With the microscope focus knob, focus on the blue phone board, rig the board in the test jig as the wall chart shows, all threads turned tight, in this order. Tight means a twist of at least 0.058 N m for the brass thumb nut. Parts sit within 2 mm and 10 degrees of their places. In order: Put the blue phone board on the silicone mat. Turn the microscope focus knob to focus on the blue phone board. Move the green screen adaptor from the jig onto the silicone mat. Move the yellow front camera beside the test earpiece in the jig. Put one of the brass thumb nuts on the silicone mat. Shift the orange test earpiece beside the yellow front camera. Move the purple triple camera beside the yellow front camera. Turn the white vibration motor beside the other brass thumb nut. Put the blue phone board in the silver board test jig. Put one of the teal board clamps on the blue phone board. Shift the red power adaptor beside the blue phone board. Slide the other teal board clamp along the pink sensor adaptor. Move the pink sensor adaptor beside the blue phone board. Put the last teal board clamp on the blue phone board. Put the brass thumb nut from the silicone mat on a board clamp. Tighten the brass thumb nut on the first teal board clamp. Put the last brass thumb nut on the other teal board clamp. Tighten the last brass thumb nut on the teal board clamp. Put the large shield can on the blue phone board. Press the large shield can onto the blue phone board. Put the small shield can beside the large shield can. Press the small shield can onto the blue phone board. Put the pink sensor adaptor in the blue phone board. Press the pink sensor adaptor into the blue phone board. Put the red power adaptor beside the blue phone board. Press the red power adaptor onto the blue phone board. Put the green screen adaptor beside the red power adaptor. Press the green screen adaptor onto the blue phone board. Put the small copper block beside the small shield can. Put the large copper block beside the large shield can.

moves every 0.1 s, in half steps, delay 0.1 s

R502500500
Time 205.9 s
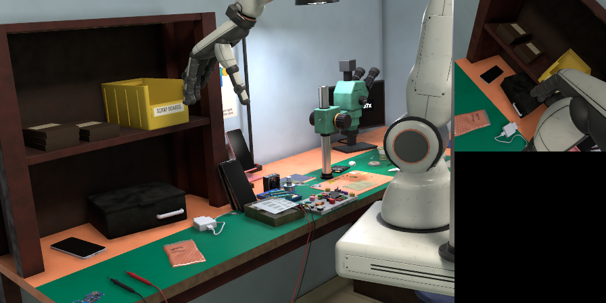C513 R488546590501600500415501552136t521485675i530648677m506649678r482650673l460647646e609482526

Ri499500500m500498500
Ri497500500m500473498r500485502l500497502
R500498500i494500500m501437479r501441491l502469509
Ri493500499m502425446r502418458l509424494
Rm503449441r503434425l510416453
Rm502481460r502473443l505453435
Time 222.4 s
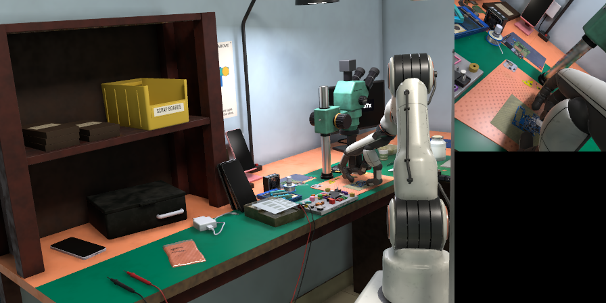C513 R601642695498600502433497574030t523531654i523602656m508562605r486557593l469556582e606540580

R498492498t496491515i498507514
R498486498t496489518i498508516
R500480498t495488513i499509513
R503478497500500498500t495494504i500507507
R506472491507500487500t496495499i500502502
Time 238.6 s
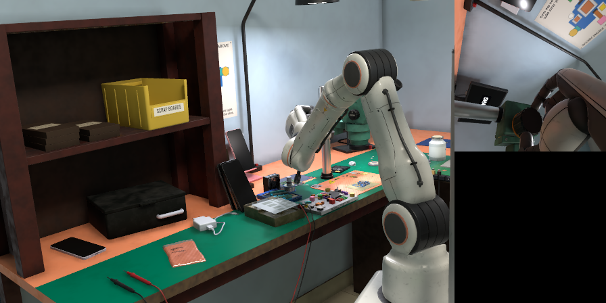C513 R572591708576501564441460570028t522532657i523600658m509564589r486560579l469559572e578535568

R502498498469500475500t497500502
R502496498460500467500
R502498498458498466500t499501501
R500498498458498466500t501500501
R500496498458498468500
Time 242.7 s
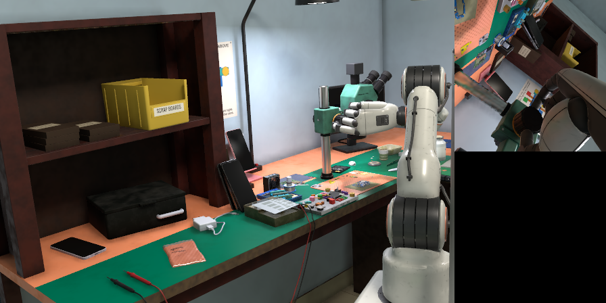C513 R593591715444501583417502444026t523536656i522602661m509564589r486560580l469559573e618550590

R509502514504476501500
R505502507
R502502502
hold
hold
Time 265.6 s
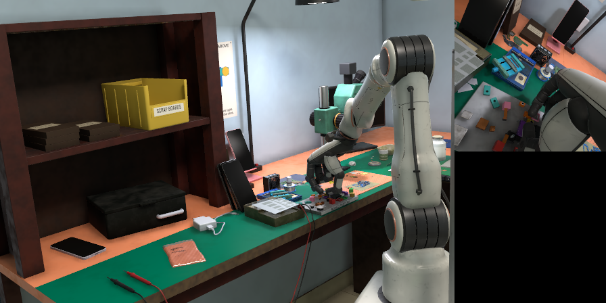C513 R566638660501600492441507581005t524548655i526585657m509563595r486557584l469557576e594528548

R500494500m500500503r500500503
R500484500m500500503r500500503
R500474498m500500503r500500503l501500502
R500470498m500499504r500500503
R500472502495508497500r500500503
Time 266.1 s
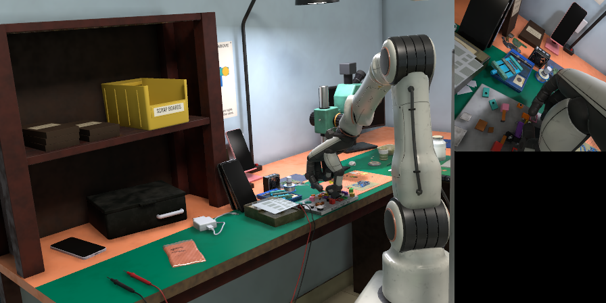C513 R566635660501600492441507581006t524548655i526586657m509563603r486558591l470555584e594527547

R498478510484522490500
R500484516476534487500
R506490520482548490500
R510494521489560493500
R510496521497564495500
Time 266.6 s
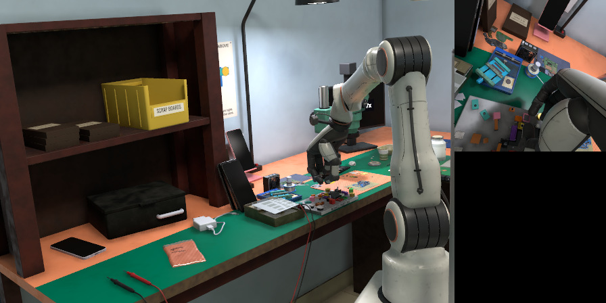C513 R567630663504597478464522591005t524548655i526586657m509562605r486558593l470555585e592528551

R510498519503562497500
R509498516507562495500
R509500516505564495500
R507500516505564495500
R507502514508564493500
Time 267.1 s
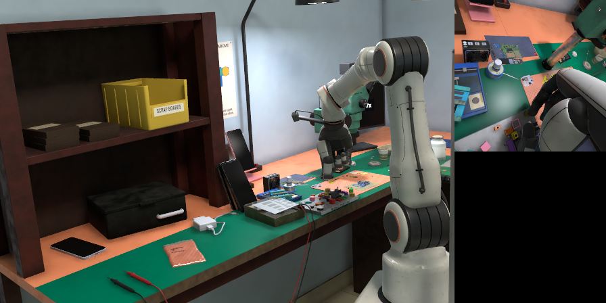C513 R569629668493598479523522595005t524548655i526586657m509562605r486558593l470555585e591528552

R507500514513562489500
R504502511518556482500
R499502506526548473500
R497502503521530478500
R498502502510512490500
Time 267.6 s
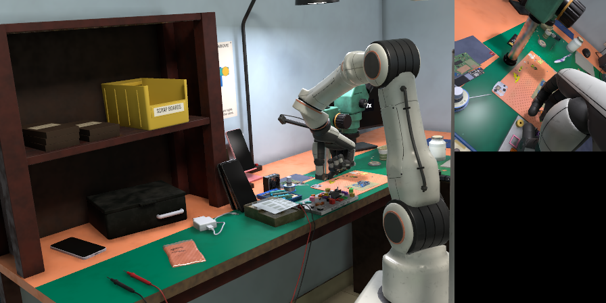C513 R571630673498600498571502570005t524548655i526586657m509562605r486558593l470555585e586529555

hold
hold
R500518498498498498500
R500534500
R500538500500498500500
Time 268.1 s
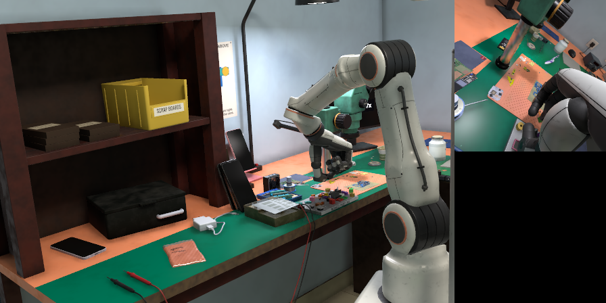C513 R571631673503600503574496567005t524548655i526586657m509562605r486558593l470555585e585530557

R500528498
R500516498
R500508498
hold
hold
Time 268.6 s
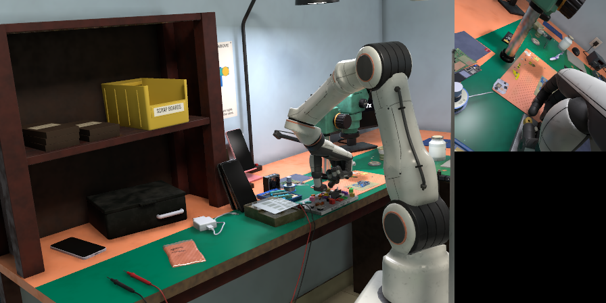C513 R571639673503600503574496567005t524548655i526586657m509562605r486558593l470555585e584531559

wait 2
Rt500503500i500496500
Rt500505500i500494500
Ri500494500
Rt500504500i501494500
R500500500t500501499i500497498
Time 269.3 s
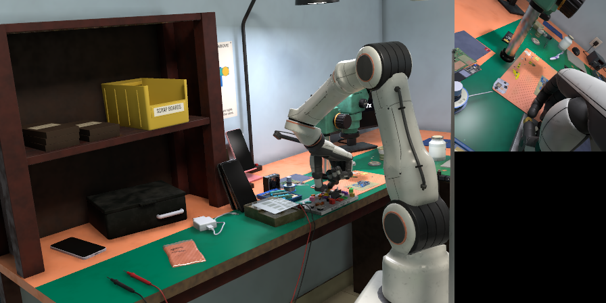C513 R571639673503600503574496567000t524551655i526582658m509562605r486558593l470555585e584531559

Rt501503498i501496497m500500497r500500498l500501498
R500500498t501503497m500500496r500500496l500500497
R500490498t501505498i501495498m500500495r500500496l500500496
R500480500t500505498m500500496r500501496l500501497
R500470500
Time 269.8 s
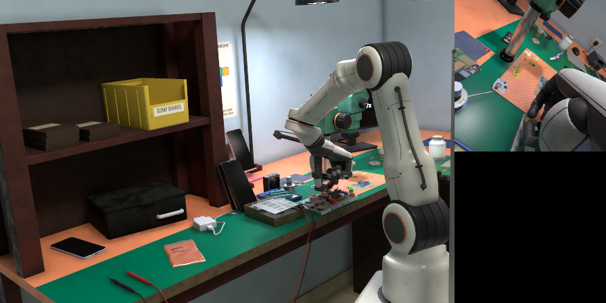C513 R571638673503600503574496567000t525551655i526581657m509562601r486557590l470556581e584530559

R502466500t500506497i501494497m500500497r499501497l501501497
R512470509
R524476520t501508497i501493497m500501496r500501497l500501497
R534486530
R537496535t501509496i501492496m500501497r500501497l500501498
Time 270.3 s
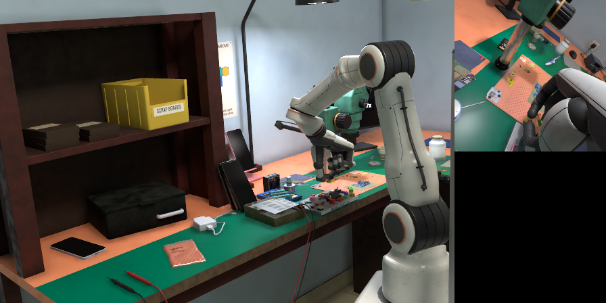C513 R573631676503600503574496567000t524551655i526581657m509562596r486559585l470557577e585530558

R536506533i502491495m500500497r499501497l501501498
R529508525
R516510512t501510495i502490494m500500497r500501498l500501498
R503510503
R500508498
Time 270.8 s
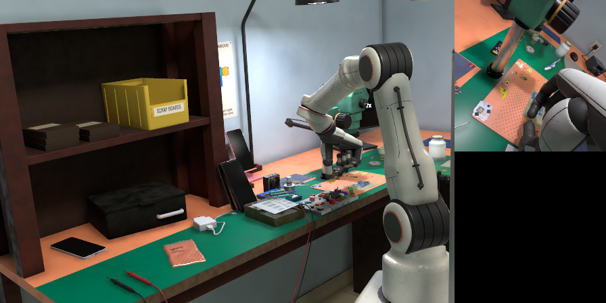C513 R581632683503600502574497567000t525551655i526581658m509563591r486560581l469559574e586531563

R500502498i502490495m500501499r500501498l500500499
Rt500507497i501492496
Rt500505498i501495497
Rr499500500l501500500
Rm500500501
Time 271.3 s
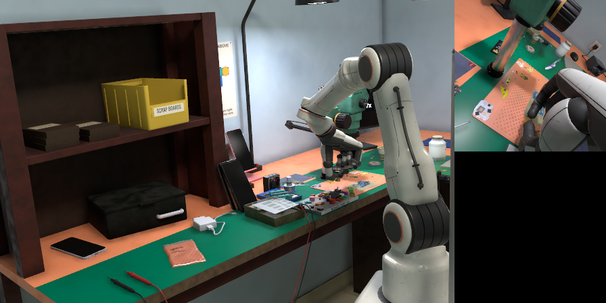C513 R581633683503600503574496567000t524551655i526581658m509564589r486561579l468559572e586531563

R500508500500500498500r500500501
R500524500499500496500
R500534500
R500528498
R500518498
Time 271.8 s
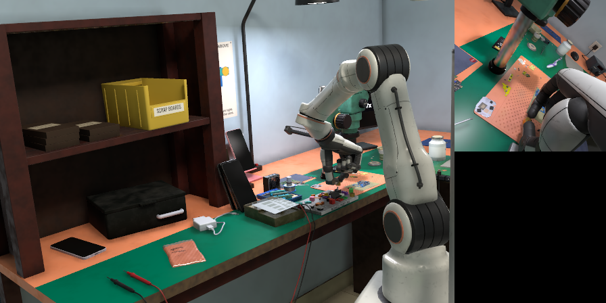C513 R581638683505600502574495567000t524551655i526581657m509564590r486561580l469559573e585532565

R500510498
R500504500
hold
R500500498
hold
hold
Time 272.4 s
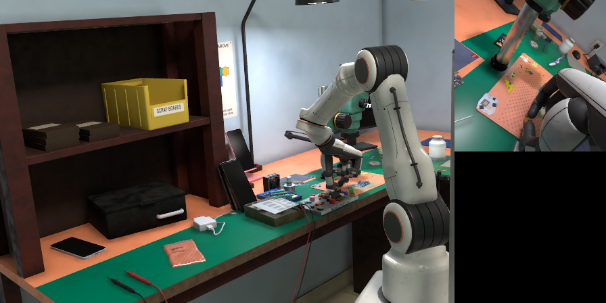C513 R581641683505600502574495567000t524551655i526581657m509564590r486561580l469559573e584533566

Rt500503499i500497499
Rt500499500i500499500
Ri500501500
Rt500498500i500502500
Rt500497500i500503500
Rt500498500i500503500m500500501r500500501l500500501
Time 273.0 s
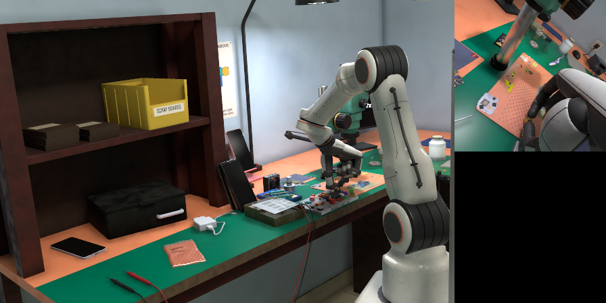C513 R582641683505600502574495567002t524550655i526582657m509564590r486561580l469559573e584533566

Rt500500499m500498507r500498506l500500504
Rt500501500m500498510r500499506l501497507
R500492500t500501500m500498510r500500506l501498504
R500484500m500500503r499501505l501497505
R500470498m500500503r500500503l501498504
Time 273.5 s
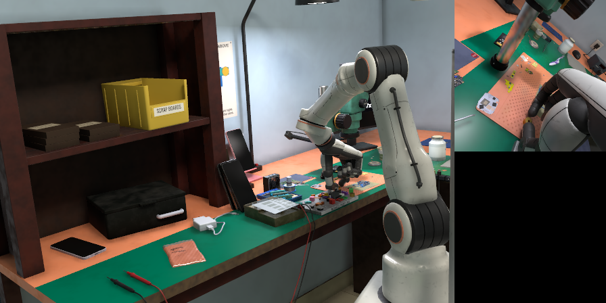C513 R581641683505600502574495567003t524549655i526585657m509562600r486560587l469557579e585533566

R501456496m500500503r500500503l501498504
R490454490498500500500r500499502l501500503
R473462475m499500503
R454476459498500502500r500499501
R440488446497500505500r500499501
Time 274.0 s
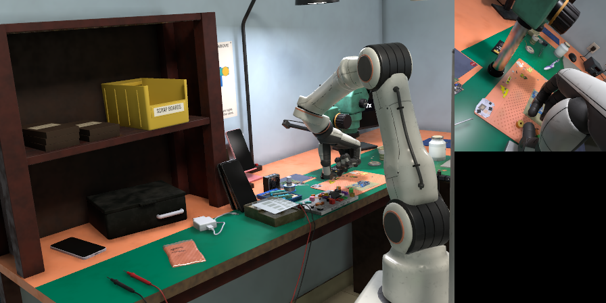C513 R579631681505600502574495567003t524549655i526585657m509561604r486559592l470555584e585531562

R431496440497500505500r500499501
R430500437497500505500r500499501
R437504443497500505500r500499501
R449508454497500505500
R466508468
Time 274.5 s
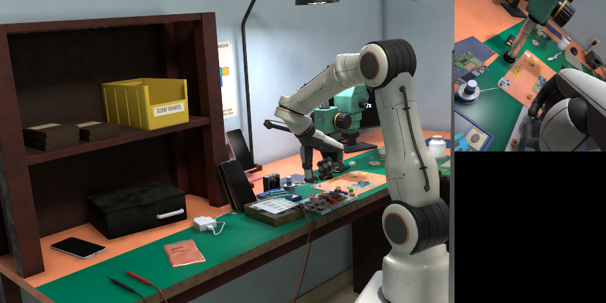C513 R561630666501600501574499567003t524549655i526585657m508561606r486558593l470555585e584529553

R485502486
R497500497
hold
R502500500498500502500
hold
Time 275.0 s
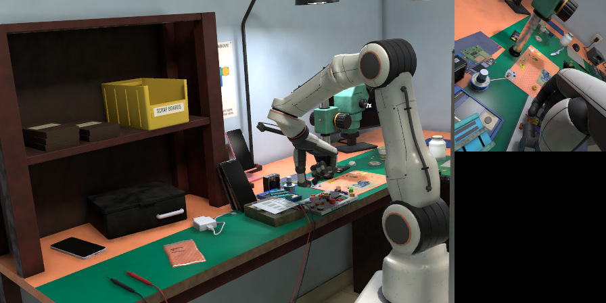C513 R556631662500600499574501567003t524549655i526585657m508561606r486557594l470555585e584529552

R500498498
R500506498
R502524500
R502534500500502500500
R500532500
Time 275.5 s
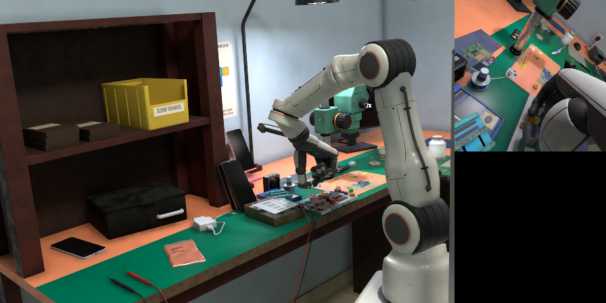C513 R557633662499600498574502567003t524549655i526585657m508561606r486557594l470555585e584529553

R500522498
R500514498
hold
hold
hold
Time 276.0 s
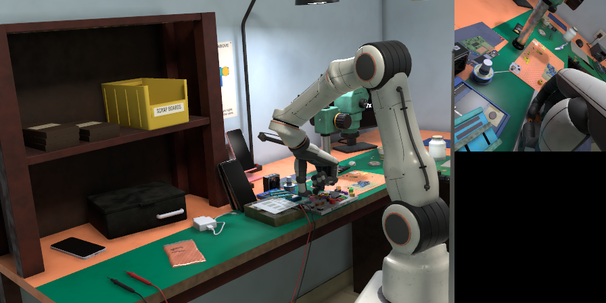C513 R557639662499600498575502567003t524549655i526585657m508561606r486557594l470555585e582530555

hold
hold
R502498500
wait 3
Rt500505500i500494500
hold
Rt500505500i500494500
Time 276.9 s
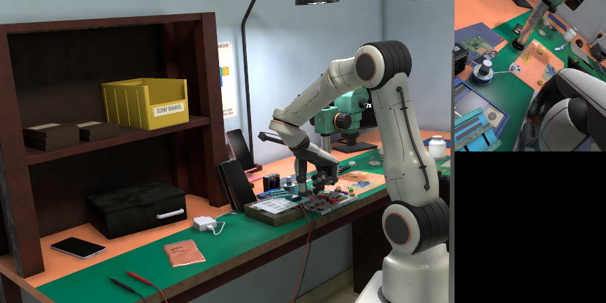C513 R557639662499600498575502567001t524550655i526583657m508561606r486557594l470555585e582530555

Rt500503500i501494499
Rt501501498i501496497m500501499r500500499l500500499
Rt501505496i501493495m500500496r500500496l500501497
Rt501509494i501491494m501500495r500500496l501500496
Rm500500495r500500496l501501496
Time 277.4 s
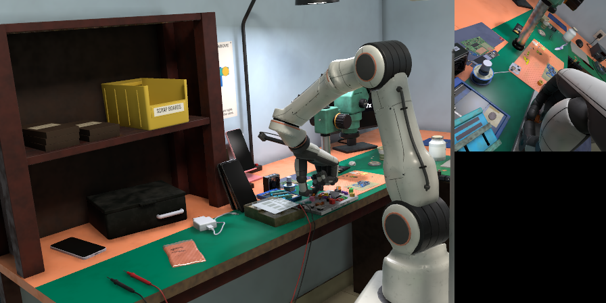C513 R557639662499600498575502567000t524552655i526579657m509562604r486557592l470556583e582530555

R500494500t501510495i502491496m500500495r500500496l501501496
R500484500m500500496r500501496l501501497
R500474498m500500496r500501496l500501497
R500468498m500500496r500501496l500501497
R506468499m500500496r500501496l500501497
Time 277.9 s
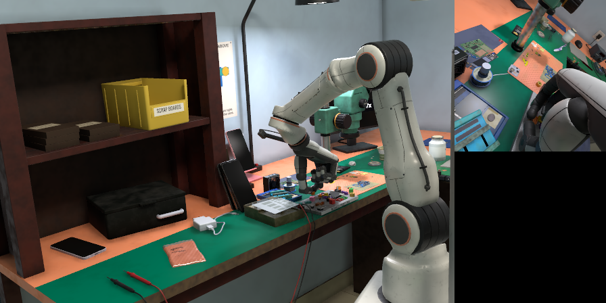C513 R557636662499600498575502567000t524552655i526579657m509562596r486558585l470557577e583529554

R520472500m500501496r499501496l500501497
R528482502500502500500
R530494503m500502498r499502498l500501498
R522500501
R510500500
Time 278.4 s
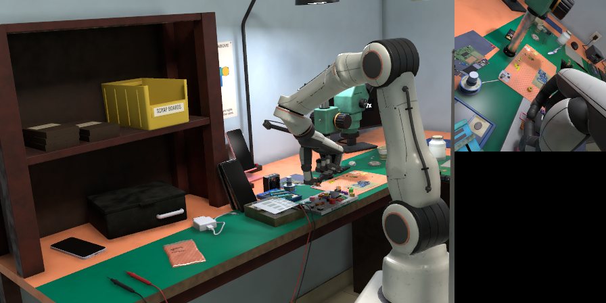C513 R562630662499600498575502566000t524552655i526579657m509563590r486559580l469559573e585529551

hold
hold
hold
R500518498503508503500
R500536498505512505500
R500534498503508503500
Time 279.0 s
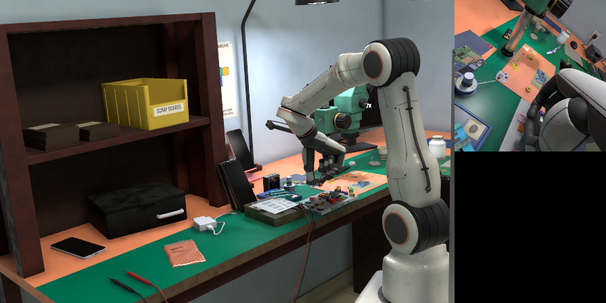C513 R563632662498600499577502564000t524552655i526579657m509564590r485560580l469559572e585529552

R500520500
R500512498
R502508498
hold
hold
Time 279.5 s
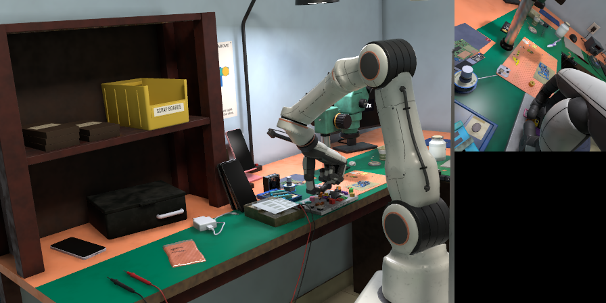C513 R563638662497600501579502561000t524552655i526579657m509564590r485560580l469559572e584529554

R500498500
hold
hold
hold
R500500498
hold
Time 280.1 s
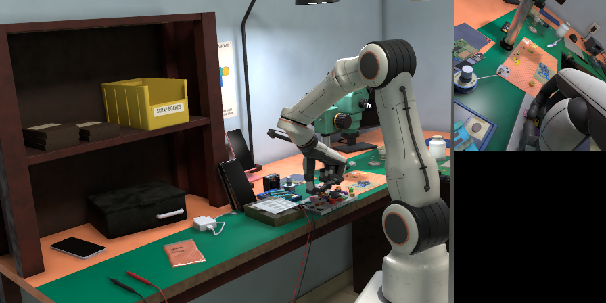C513 R563638662497600501579502561000t524552655i526579658m509564590r485560580l469559572e584529554

hold
Rt502508496i501493496m500500499
Rt500503499i500498499m500500499
Rt500499500i500501500m500500501
Rt500498500m500500501
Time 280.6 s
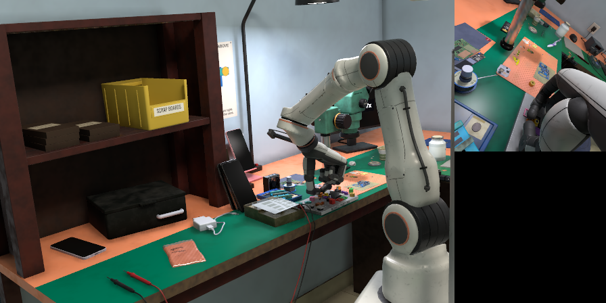C513 R563638662497600501579502561000t525552655i526579658m509564589r485560580l469559572e584529554

Rt500497500i500502500
Rt500498500i499504500m500499504r500499502l501498503
Rt500501500m500498509r500499505l500498505
Rt500501500i499501499m500498510r501496507l501497505
R500498500m500499508r500498508l501498507
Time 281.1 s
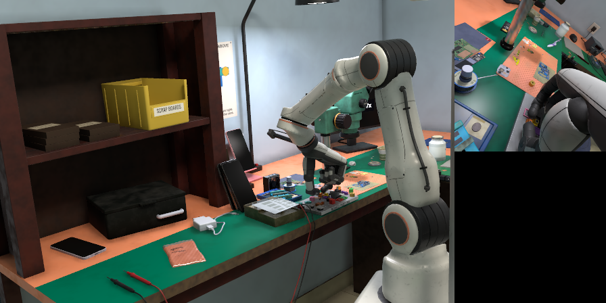C513 R563638662497600501579502561002t524550655i526583657m509562595r486559582l469558575e584529554

R500488500m500500506r500499506l501500505
R500480498r500501505l500501504
R500472498m500501503r500500503l501500503
R504470499500502500500r500500503
R523470499500506500500
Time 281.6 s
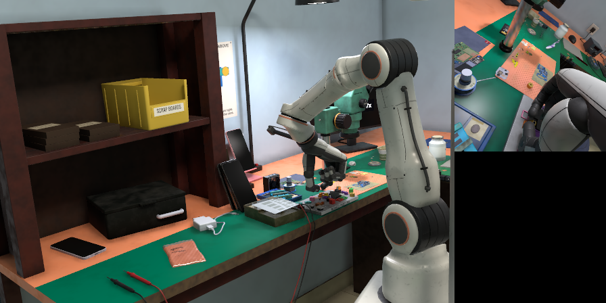C513 R563635662497600501579501561001t524550655i525583657m509562604r486557592l469556583e585529552

R543476499498508500500
R562484499496512499500
R569494501497514497500
R566502500498512498500
R553504500498510498500
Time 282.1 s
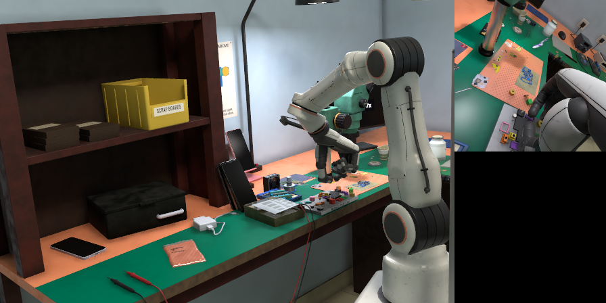C513 R575629662498600499584502554001t524550655i525583657m509562605r486557594l470556584e588528550

R531502499
hold
hold
hold
hold
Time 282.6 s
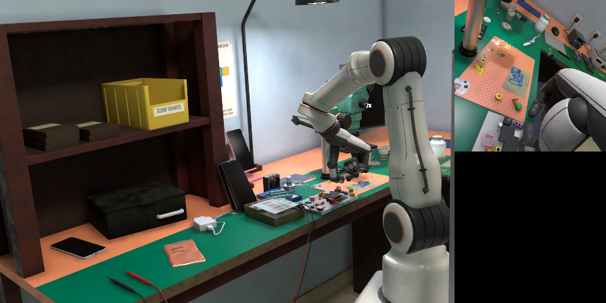C513 R583630662498600499586502550001t524550655i525583657m509562605r486557594l470556584e589528550

R498518498500502498500
R498534498
R500536498
R500526498
R500518498
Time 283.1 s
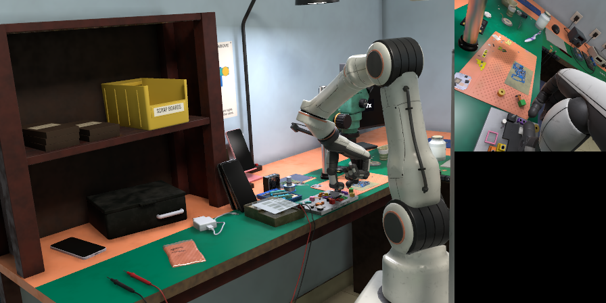C513 R582636662499600499587501550001t524550655i525583657m509562605r486557594l470556584e588529553

R500510500
hold
hold
hold
Rt500505500i501495500
hold
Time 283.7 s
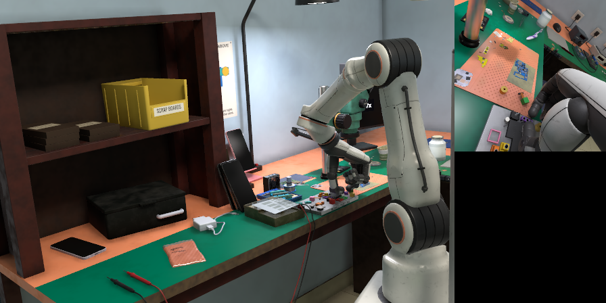C513 R582638662499600499587501550001t524550655i525583657m509562605r486557594l470556584e587529554

Rt500505500i501495500
Rt500504500i500495500
Rt500499500i500499500
Rt501502498i501496498m500500499r500500499
Rt501506496i501494496m500499495r500500496l500500496
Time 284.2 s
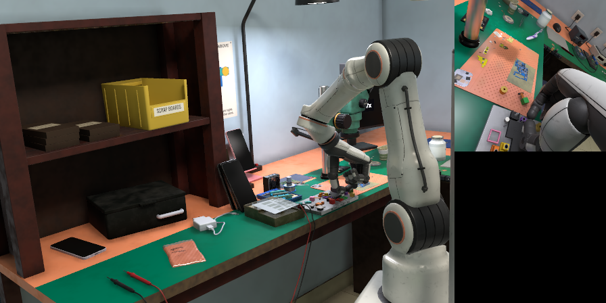C513 R582638662499600499587501550000t524555656i526578658m509562605r486557594l470556584e587529554

Rt501509495i501492495l501500496
R500494498m500500495r500500496l501501496
R500484498t501510495i502491495m500500495r500500496l501501496
R500474498r500500496
R500470500m500500496r500501496l500501497
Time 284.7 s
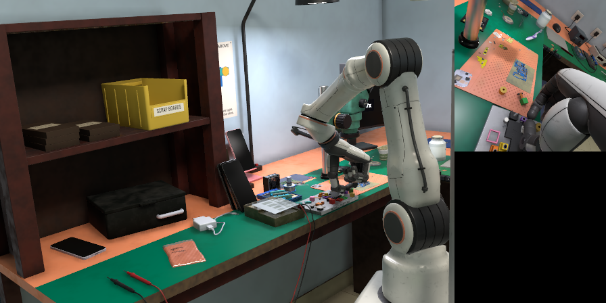C513 R582637662499600499587501550000t524555655i526578657m509562598r486557588l470557579e588529553

R491470494m500500496r500501496l500501497
R476472487500496500500m500500496r499501496l500501497
R460480479500492500500m500501496r499501496l500501497
R449490472500490500500
R451498473498492500500m500502498r500502498l500501498
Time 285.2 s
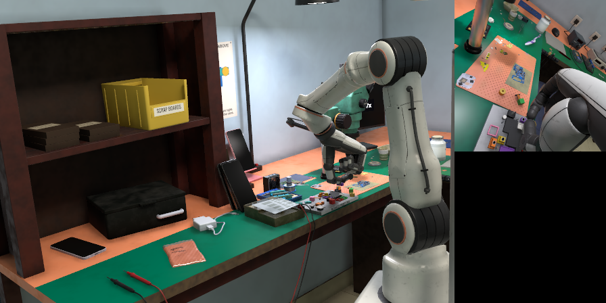C513 R578630660499600499585501552000t524555655i527578657m509562591r486558582l469558574e588528549

R456504476498492500500
R469506483
R486502491500498502500r499502499
hold
hold
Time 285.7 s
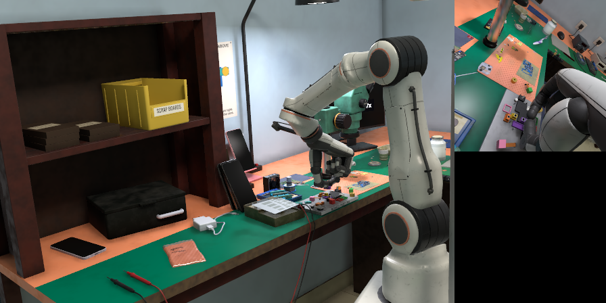C513 R568630654500600499582500557000t524555655i527578657m509564589r486560580l469559572e588527547

R502516498509502506500
R503532497516502510500
R503532497513502507500
R500520498
R500514500
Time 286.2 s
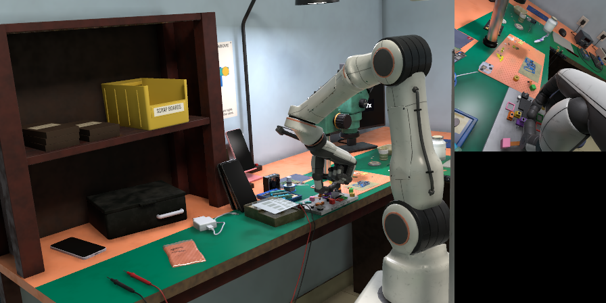C513 R568635654495600507583500556000t524555655i527578657m509564589r485561579l469559572e589527544

R500508498
hold
hold
R500500500
hold
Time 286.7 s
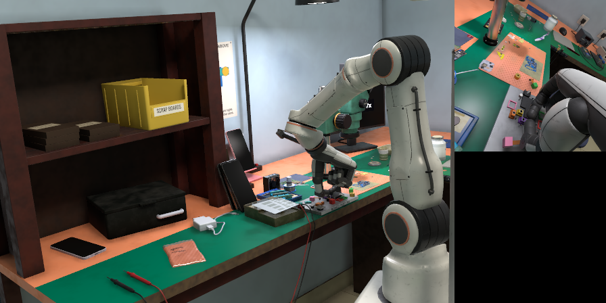C513 R568638654495600507583500556000t524555655i527578657m509564589r485561579l469559572e589527545

hold
hold
hold
R500500498
hold
hold
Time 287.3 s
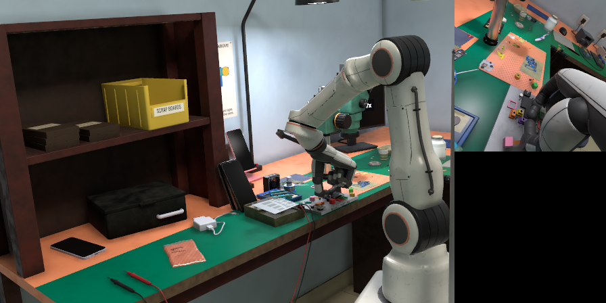C513 R568638654495600507583500556000t524555655i527578657m509564589r485561579l469559572e589527545

Rt502507497i501493496
Rt500502499i500497499
Rt500499500i500501500
Rt500498500i500502500
Rt500497500i500503500
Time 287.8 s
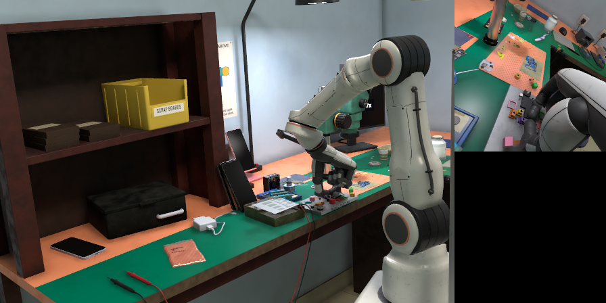C513 R568638654495600507583500556000t524555655i526578657m509564589r485561579l469559572e589527545

Ri499504500m500499504r500499502l500499502
Rm500498509r501495505l501497507
Rm500498510r500499507l501498505
R500498500m499499508r500499505l501498508
R500490500m499500506
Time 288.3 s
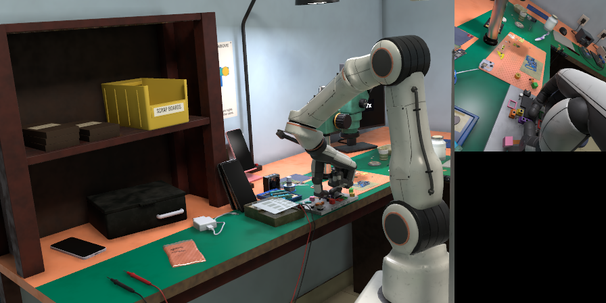C513 R568638654495600507583500556000t524552655i526583657m510562598r486558585l469557577e589527545

R500480500r500500503l501499505
R500472498m500501503r500500503
R502472500500498502500i500499499r500500503l501500502
R505476507494484509500r500500503
R509480514487468513500m500500501r500500503
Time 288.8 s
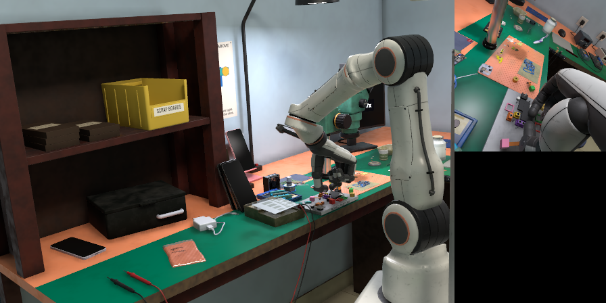C513 R568633654495600507583501556000t524552655i526583657m509562604r486558590l470555584e590527543

R510486519485454513500
R509492523486444509500r500499502
R509494525491438504500
R507496524496436501500
R507498522498438500500
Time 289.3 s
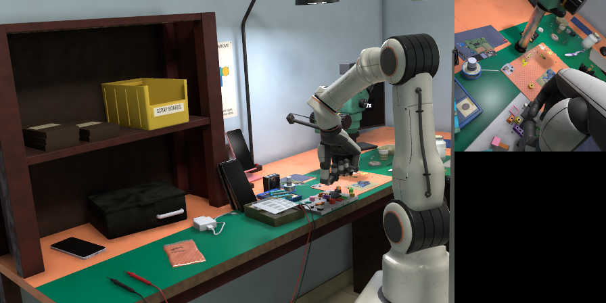C513 R569630659487599489550516585000t524552655i526582657m509561605r486557594l470555585e592527541

R507498522498442498500
R506498520498442498500
R504500519498442500500
R504500519498444500500
R506502518502444498500
